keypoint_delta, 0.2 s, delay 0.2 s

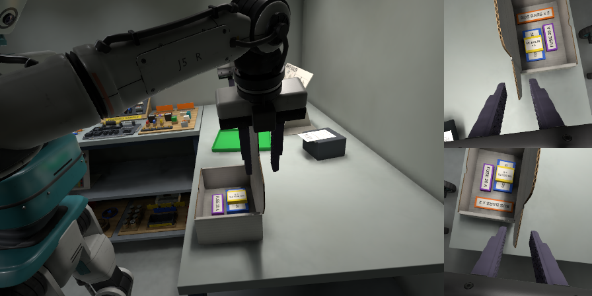R 52 239 428, 4 94 34, 100 -4 1, 39. L 47 237 745, 5 94 -34, -100 5 -1, 38. Base. Camera 467, -4 42 91, 100 10 0

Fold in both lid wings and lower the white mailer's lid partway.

R505533501506497500473502499 L507532501505498499473503499 B500500500
